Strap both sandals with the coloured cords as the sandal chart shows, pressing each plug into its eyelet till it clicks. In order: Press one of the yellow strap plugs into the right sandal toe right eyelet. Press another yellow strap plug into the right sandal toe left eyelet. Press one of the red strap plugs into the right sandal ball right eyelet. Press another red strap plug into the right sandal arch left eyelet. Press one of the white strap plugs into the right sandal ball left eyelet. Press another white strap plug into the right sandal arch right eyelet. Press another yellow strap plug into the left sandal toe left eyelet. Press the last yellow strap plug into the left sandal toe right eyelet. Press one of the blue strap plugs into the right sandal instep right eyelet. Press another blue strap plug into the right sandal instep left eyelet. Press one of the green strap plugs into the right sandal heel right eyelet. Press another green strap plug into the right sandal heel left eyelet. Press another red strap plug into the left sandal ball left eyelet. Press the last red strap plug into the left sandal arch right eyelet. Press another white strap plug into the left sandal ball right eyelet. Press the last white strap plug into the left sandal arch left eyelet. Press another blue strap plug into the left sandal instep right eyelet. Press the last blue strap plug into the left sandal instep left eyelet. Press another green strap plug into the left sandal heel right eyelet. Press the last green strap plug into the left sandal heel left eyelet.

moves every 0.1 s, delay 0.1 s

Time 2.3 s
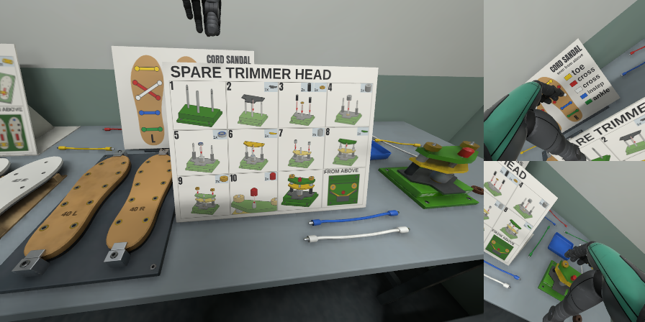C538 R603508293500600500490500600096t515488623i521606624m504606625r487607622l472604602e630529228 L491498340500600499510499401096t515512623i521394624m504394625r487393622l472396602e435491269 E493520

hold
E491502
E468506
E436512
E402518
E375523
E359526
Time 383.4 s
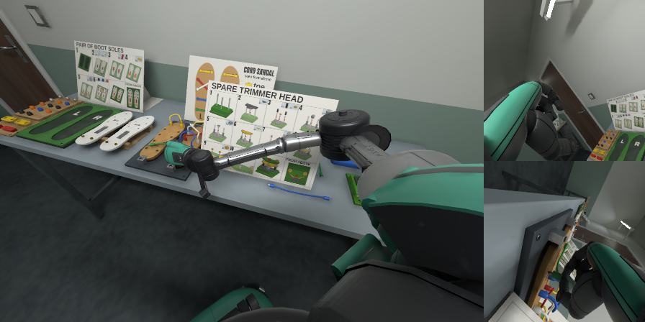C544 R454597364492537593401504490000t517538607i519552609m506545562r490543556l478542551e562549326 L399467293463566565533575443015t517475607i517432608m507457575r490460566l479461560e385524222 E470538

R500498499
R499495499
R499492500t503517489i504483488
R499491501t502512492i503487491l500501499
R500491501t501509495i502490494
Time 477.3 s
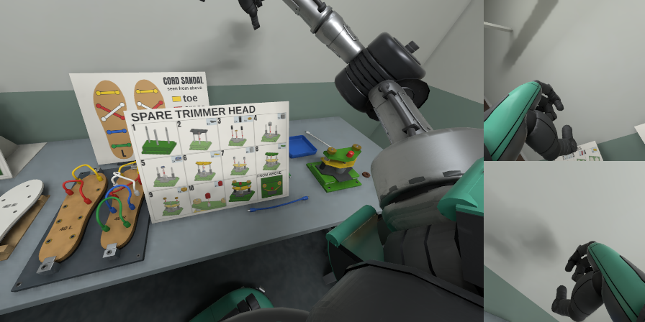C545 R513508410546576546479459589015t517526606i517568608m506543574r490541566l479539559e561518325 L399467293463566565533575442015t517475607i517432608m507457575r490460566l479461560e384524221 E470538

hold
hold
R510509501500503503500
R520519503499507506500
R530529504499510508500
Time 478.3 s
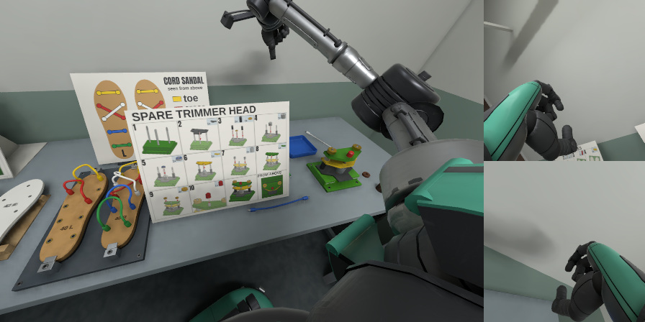C544 R534528412539586534510460591015t517526606i517568608m506543574r490541566l479539559e574527324 L399467293463566565533575443015t517475607i517432608m507457575r490460566l479461560e385524221 E470538

R538536504499514511500
R539537504499514511500
R538537504498513511500
R539537504498513511500
R539537504498513510500
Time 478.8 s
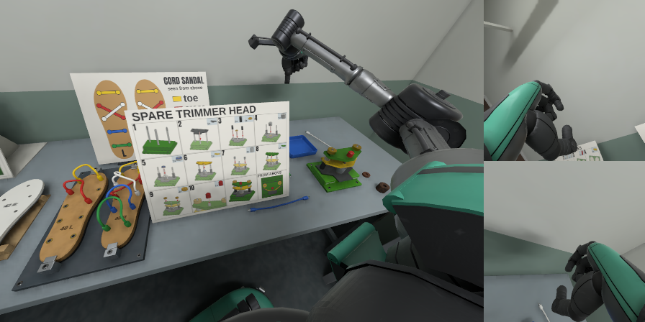C544 R553548414527593523538467586015t517526606i517568608m506543574r490541566l479539559e585533319 L399467293463566565533575443015t517475607i517432608m507457575r490460566l479461560e385524221 E470538

R539537504498513510500
R539536504499513511500
R539537504499513511500
R539537503498513511500
R539537503498513511500
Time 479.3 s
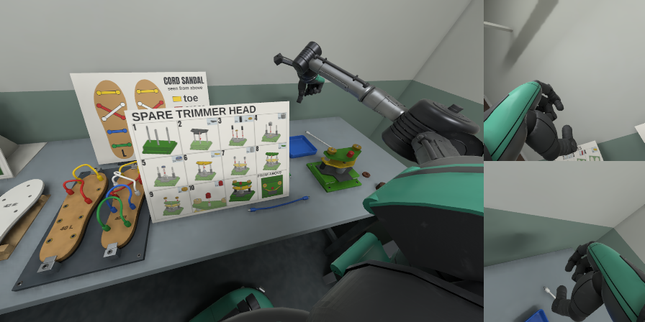C544 R573568416513598516563479575015t517526606i517568608m506543574r490541566l479539559e592538315 L399467293463566565533575443015t517475607i517432608m507457575r490460566l479461560e385524221 E470538

R539537504499513511500
R539537504499513510500e504503496
R537538503499512510500
R534539503499511509500
R525541502499509507500
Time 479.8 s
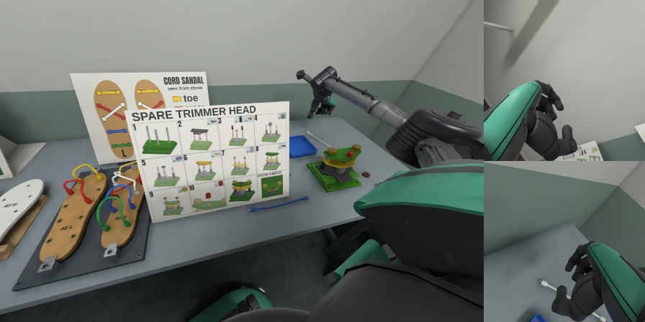C544 R594590417496599512582497558015t517526606i517568608m506543574r490541566l479539559e594541313 L399467293463566565533575443015t517475607i517432608m507457575r490460566l479461560e385524221 E470538

R515540501500506504500
R507534500
R502526500
R500514499500500500500
hold
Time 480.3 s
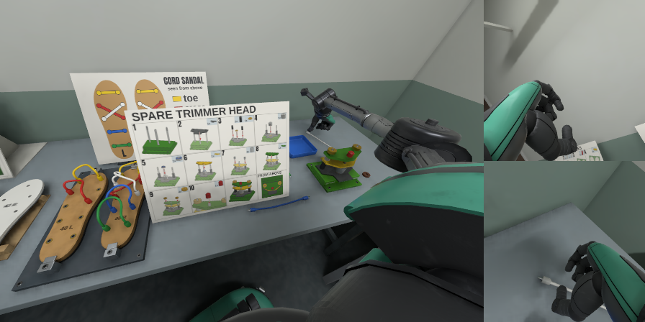C544 R598605418493599512585500553015t517526606i517568608m506543574r490541566l479539559e592545314 L399467293463566565533575443015t517475607i517432608m507457575r490460566l479461560e385524221 E470538

hold
R500499500
R500500501t500503500i500497500
R498506502500497500500t500502499i500498499
R496511503500493500500t500508498i501492497m500500498r500500498l500500499
R496515504500491500500t500503500i500497500m499500500r500499500l500499500
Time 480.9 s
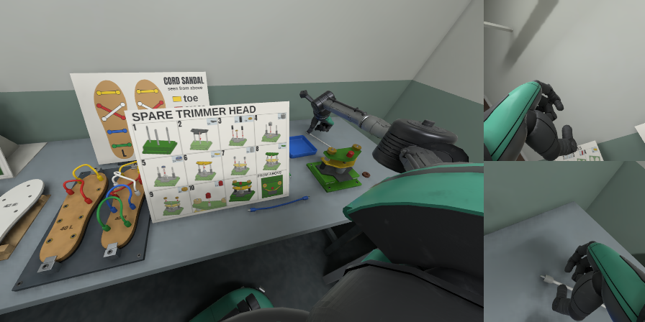C544 R597608418492599511583500556012t517528606i517566608m506543574r490541566l479539559e592546314 L399467293463566565533575443015t517475607i517432608m507457575r490460566l479461560e385524221 E470538

R497513504500492500500t500503499i501495499m500500499r500500499l500500499
R498509502500495500500t500497501i500500501m500500501r500500501l500500501
Rt500499500i500498500
Rt501505499i501494498m500500498r500500498l500500499
R500499500t500500501i500499500m500500501r500499500l501500500
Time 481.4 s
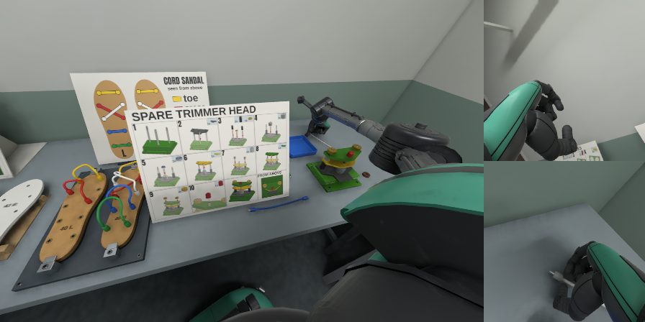C544 R596612419491599510577500563006t518531606i518560607m506543574r490541565l478539559e591548314 L399467293463566565533575443015t517475607i517432608m507457575r490460566l479461560e385524221 E470538

Rt500499501i500502501m500500501r500500501
R500500500l500500501
R500502500
R500503500
R500503500
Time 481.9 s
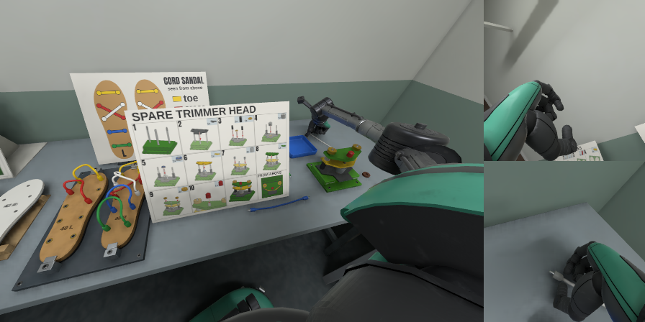C544 R596613419491599510578500563007t518531606i518562608m506543574r490540566l478539560e590548314 L399467293463566565533575443015t517475607i517432608m507457575r490460566l479461560e385524221 E470538

R500502500
R500502500
R500503500
R500503500
R500500500
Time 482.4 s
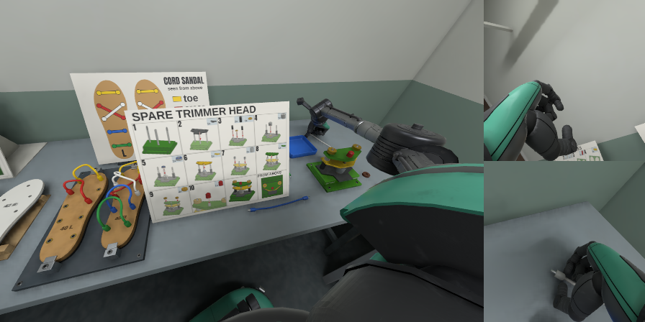C544 R596614420491599510577500563007t517531606i518562608m506543574r490540566l478539560e590549315 L399467293463566565533575443015t517475607i517432608m507457575r490460566l479461560e385524221 E470538

Ri499501500
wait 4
Rt500501500
Rt500505500i501495500
hold
hold
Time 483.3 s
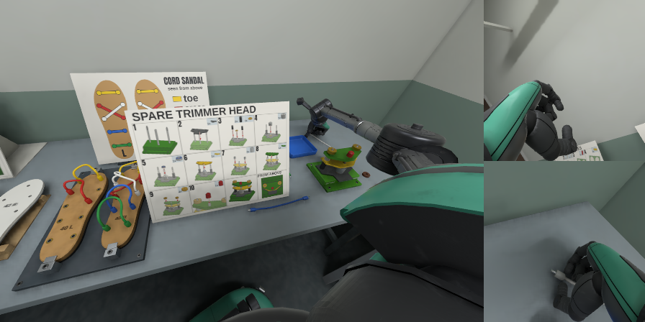C544 R596614420491599510578500563006t518532606i518562608m506543574r490540566l478539560e590549315 L399467293463566565533575443015t517475607i517432608m507457575r490460566l479461560e385524221 E470538

Ri500495500
Rt500501500i500495500
Rt500501500
Rt501502498i501496498m500500499r500500499
Rt501510494i502490494m500500497r500500497l501501498
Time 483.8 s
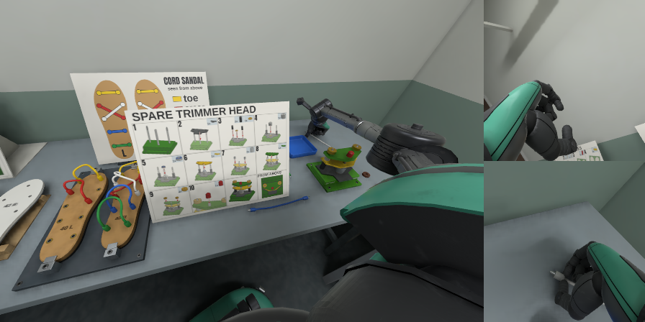C544 R596614420491599510578500563000t518536606i519555608m506543574r490540566l478539560e590549315 L399467293463566565533575443015t517475607i517432608m507457575r490460566l479461560e385524221 E470538

Rt502515491i503486491
Rt501510495i502491495m500500497r500500497l501501497
R500497499t500507497i501493497m500500497r500500497
R500494499m500500497l500500498
R499492498t500508496m500500497r500500497l500500498
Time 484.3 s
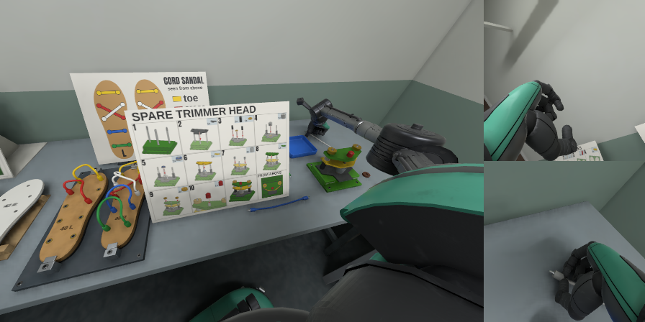C544 R596614419491599510578500563000t518537605i520553607m506543570r490541563l479540557e590549315 L399467293463566565533575443015t517475607i517432608m507457575r490460566l479461560e385524221 E470538

R496491497i502492496m500500497l500500498
R496492497m500500497r500501497l500501498
Rm500500497r500501497l500501498
Rm500500497l500501498
Rm500501498r500501498l500501498
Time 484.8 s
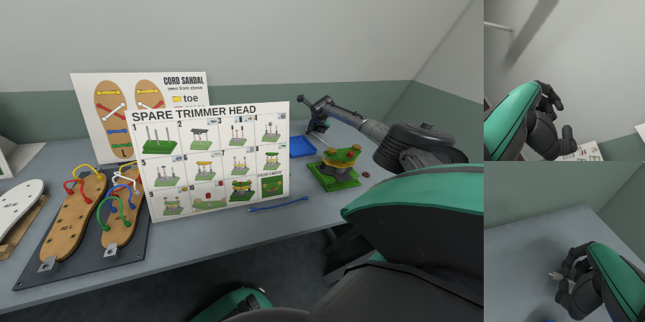C544 R595610418491599510578500563000t518537606i522553608m507543565r490541558l478541553e592548314 L399467293463566565533575443015t517475607i517432608m507457575r490460566l479461560e385524221 E470538

Rr500501498l500501498
R502490498
R504477494
R507462491
R509451489t501509496m500501499r500501500
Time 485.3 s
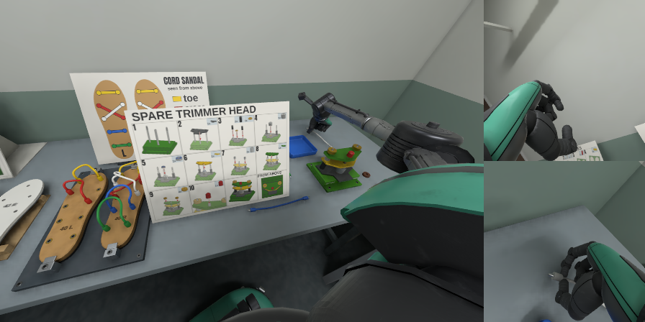C545 R595606417491599510578500563000t518537606i523553608m506544564r490542556l478542551e594546312 L399467293463566565533575443015t517475607i517432608m507457575r490460566l479461560e385524221 E470538

R511445487t501511495i498490494
R511445487t501513493i499489493
R508445487500499500500t501515492i499487491
R504444488500498500500t502516490i501485489
R492446489500496499500t503518489i503483488
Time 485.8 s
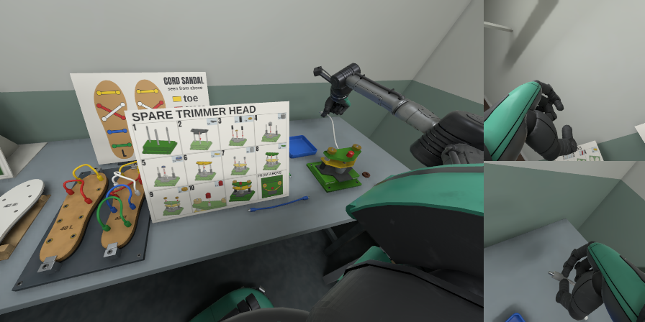C544 R600580411491599511577500563000t517538606i520553608m506545563r490543556l478542551e603538306 L399467293463566565533575443015t517475607i517432608m507457575r490460566l479461560e385524221 E470538

R478450491501493498500
R467454493501491496500
R463457494502490496500
R460458495502489496500
R460458494502489496500e489494511
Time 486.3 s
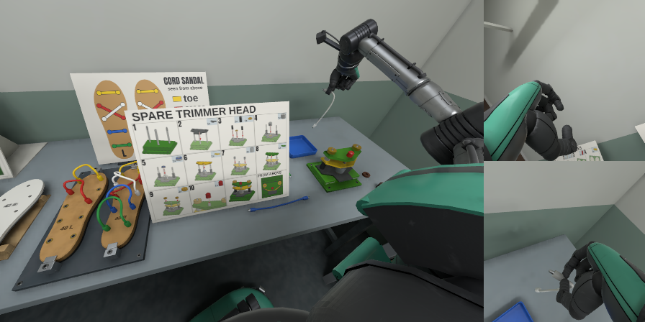C544 R589554407495599513569494572000t517538606i519553608m506545563r490543556l478542551e603534306 L399467293463566565533575443015t517475607i517432608m507457575r490460566l479461560e385524221 E470538

R461458494502489496500e486493513
R461458494502490496500t503515491i503485491e483491515
R459459494502489496500t502513492i502487492
R458460494502489496500t502509495i502491495m500500499r499501499
R457463494502488496500
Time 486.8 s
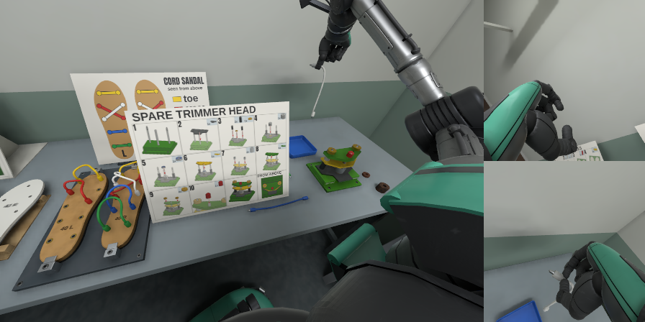C544 R569533404499599516553487584000t517538606i519553608m506545563r490543556l478542551e596531312 L399468293463566565533575443015t517475607i517432608m507457575r490460566l479461560e385524221 E470538

R455465494502488496500t502509495
R454466493503488495500m500500501
R453467493503488495500
R452467493503487495500
R453467493502487496500e472482509
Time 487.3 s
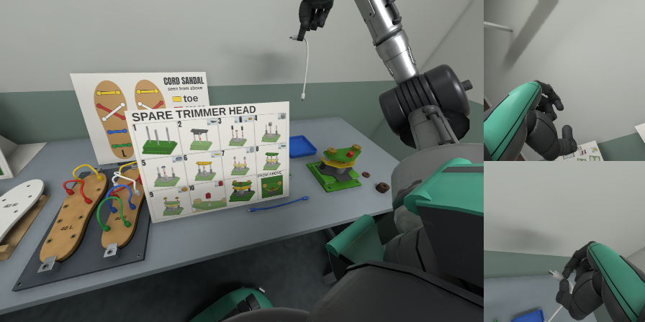C544 R546514401504598521533479592000t517537606i519553608m507545562r489544555l478542551e582525320 L399468293463566565533575443015t517475607i517432608m507457575r490460566l479461560e385524221 E470538

R452469493503487496500
R451471492503487495500
R449474492503486495500
R448478492503486495500
R447481492504486495500
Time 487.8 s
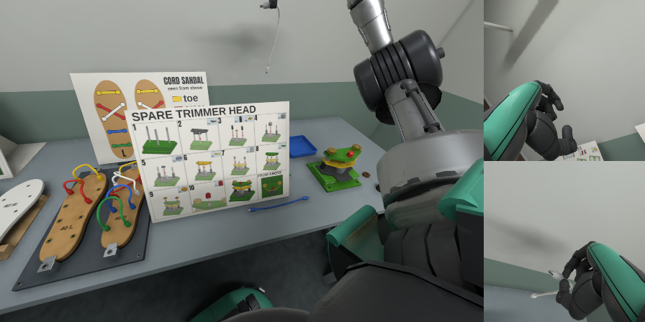C544 R520499398507596526508474596000t517537606i519553608m507545563r489544555l478542551e566516324 L399467293463566565533575443015t517475607i517432608m507457575r490460566l479461560e385524221 E470538

R446483491504486494500
R448484492504486495500e470485497
R452485492503487496500e472484495
R462487494502489497500t502511495i502490494
R470490495502491497500t502513493i502488492
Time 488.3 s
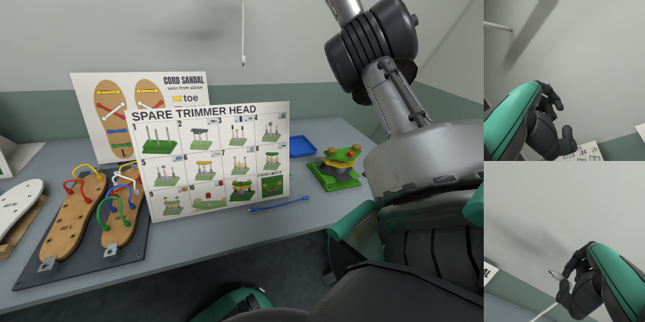C545 R494490394509594533482469593000t517537606i519553608m507545563r489544555l478542551e550508324 L399467293463566565533575443015t517475607i517432608m507457575r490460566l479461560e385524221 E470538

R482494497502495498500
Rt501509495i501491494
hold
Rt501509495
Ri497492495
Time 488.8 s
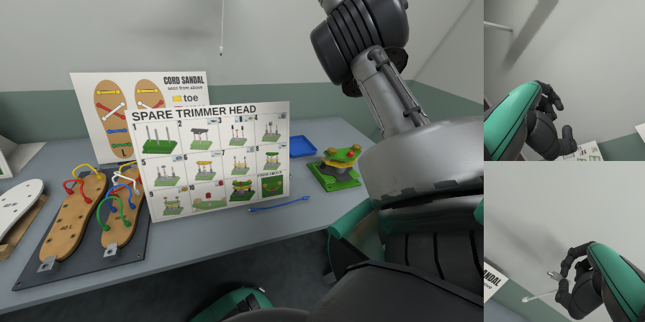C545 R485487393509593536473468591000t518537606i523552608m507545563r489544555l478542551e544506322 L399467293463566565533575443015t517475607i517432608m507457575r490460566l479461560e385524221 E470538

hold
hold
B499501501
B496506507
B490514518
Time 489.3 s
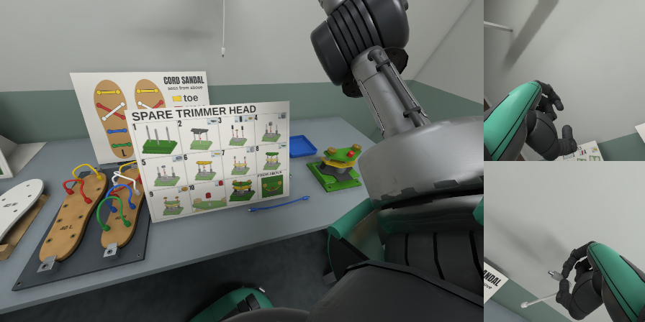C545 R485487393509593536473468591000t517538606i520553608m507545563r489544555l478542551e544506322 L399467293463566565533575443015t517475607i517432608m507457575r490460566l479461560e385524221 E470538

B484523530
B478530539
B474534545
B473536548
B474535546
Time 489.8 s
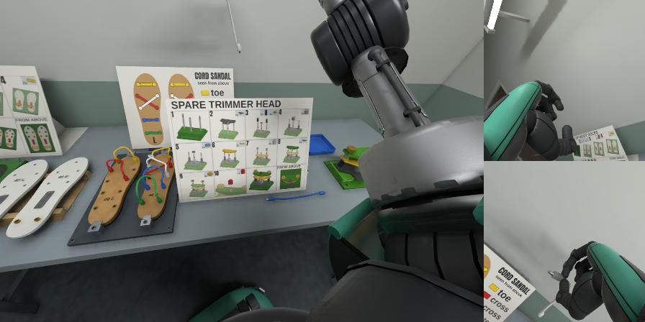C545 R485487393509593536473468591000t517538606i520553608m507545563r489544555l478542551e544506322 L399467293463566565533575443015t517475607i517432608m507457575r490460566l479461560e385524221 E470538

B477530540
B482523532
B489515521
hold
hold
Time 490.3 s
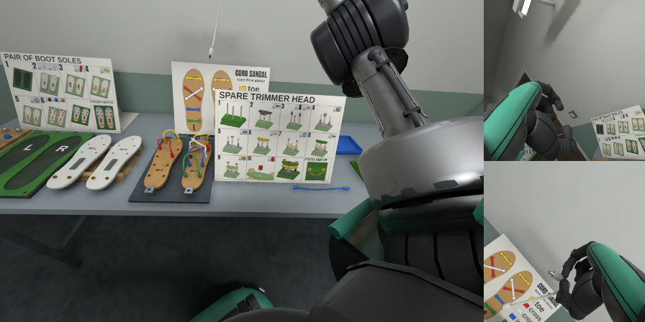C544 R485486393509593536473467591000t517538606i520553608m507545563r489544555l478542551e544506323 L399467293463566566533575443015t517475607i517432608m507457575r490460566l479461560e385524222 E470538

hold
hold
hold
hold
hold
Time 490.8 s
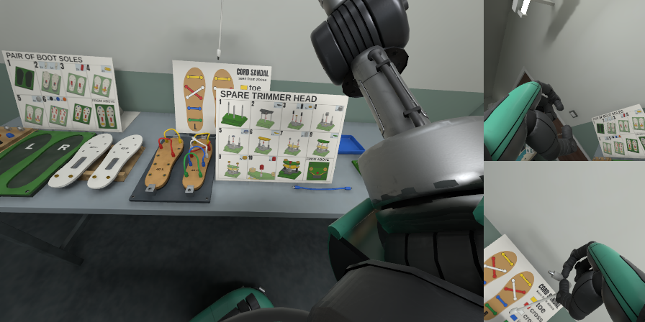C545 R485487393509593536473468591000t517538606i520553608m507545563r489544555l478542551e544506322 L399467293463566565533575442015t517475607i517432608m507457575r490460566l479461560e385524221 E470538

hold
hold
hold
hold
hold
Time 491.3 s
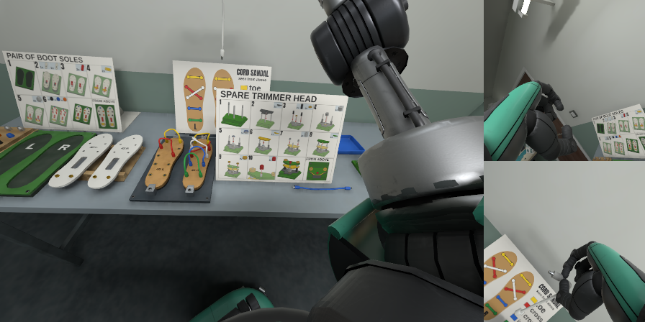C545 R485487393509593536473468591000t517538606i520553608m507545563r489544555l478542551e544506322 L399467293463566565533575443015t517475607i517432608m507457575r490460566l479461560e385524221 E470538

R493508491501498497500
R485518483503495493500
R476529475504492490500
R472533470505491488500t502511494i501489493
R469537466505490487500t502513493i501488492
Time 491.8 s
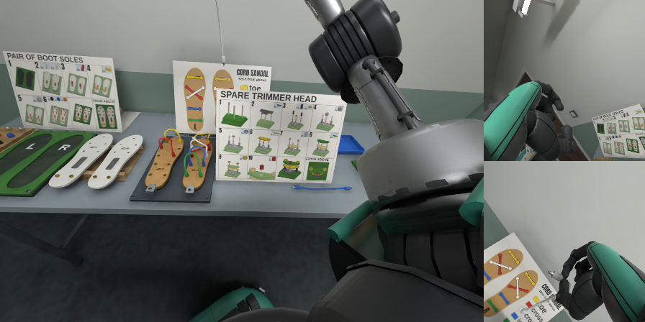C545 R480493387514590540465467588000t517538606i520553608m507545563r489544555l478542551e545510324 L399467293463566565533575443015t517475607i517432608m507457575r490460566l479461560e385524221 E470538

R469537466505490487500t502515491i502486490
R469537466505490487500t503516490i503485489e494511502
R469537466505490487500t503518489i503483488e490509501
R469537466505489487500t504519488i504483487e486508500
R470537467505490487500
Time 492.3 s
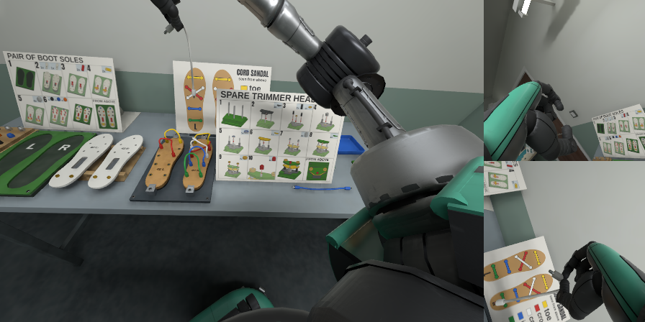C545 R464512370526581553443469576000t517538606i519552608m507545563r489544555l478542551e542517326 L399467293463566565533575443015t517475607i517432608m507457575r490460566l479461560e385524221 E470538

R470536467505490487500
R470538466504490487500t503517490i503484489
R470537466505490487500t503515491i503486490
R470537467505490487500t502511494i502490493m500500499e475505494
R472539468505490488500t502509496i502491495
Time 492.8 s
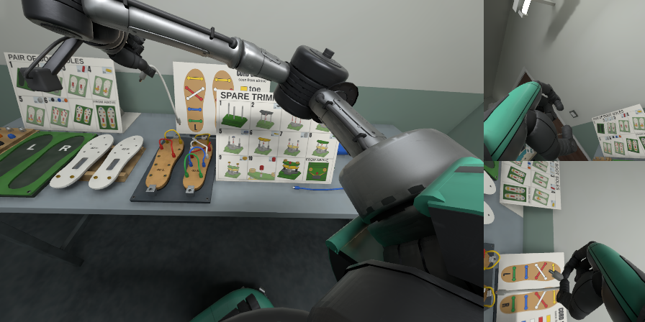C544 R448532354533568565424479561000t517538606i519552608m507545563r489544555l478542551e532523325 L399468293463566565533575443015t517475607i517432608m507457575r490460566l479461560e385524221 E470538

R475541471504491489500
R482543479503493492500t502509495
R490543488502496495500
R497537495m500500501
R499529498
